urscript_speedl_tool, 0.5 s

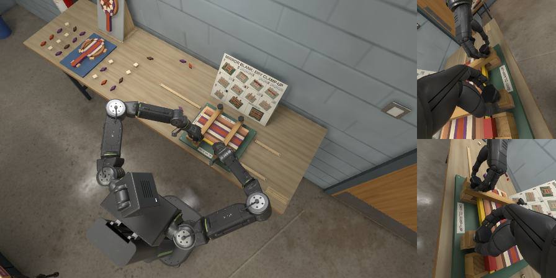R 42 1248 452, 1 100 -1, -32 2 95, 38, tips 11 15 104, 20 65 106, 5 65 106, -8 35 48, -18 35 43. L -82 1249 541, -1 100 1, -96 -2 28, 36, tips 14 -16 104, 20 -66 105, 4 -64 105, -8 -36 47, -18 -35 43. Base. Camera 1355, 0 92 39, 100 0 0

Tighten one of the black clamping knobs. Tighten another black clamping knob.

speedl(in_tool([-0.001, -0.001, 0.001, 0.00, -0.01, -1.55]), a=5) # right
rq_move(142) # right
set_thumb([0.003, 0.007, 0.000]) # right
set_index([0.000, -0.007, 0.000]) # right
set_middle([-0.001, -0.007, 0.000]) # right
set_ring([0.001, -0.002, 0.015]) # right
set_little([0.001, -0.005, 0.015]) # right
speedl(in_tool([0.002, 0.000, 0.001, 0.00, 0.01, -1.53]), a=5) # left
rq_move(141) # left
set_thumb([-0.003, -0.004, 0.000]) # left
set_index([0.000, 0.008, 0.000]) # left
set_middle([0.002, 0.005, 0.000]) # left
set_ring([0.000, 0.003, 0.015]) # left
set_little([0.001, 0.004, 0.013]) # left
set_base([0.000, 0.000, 0.000])
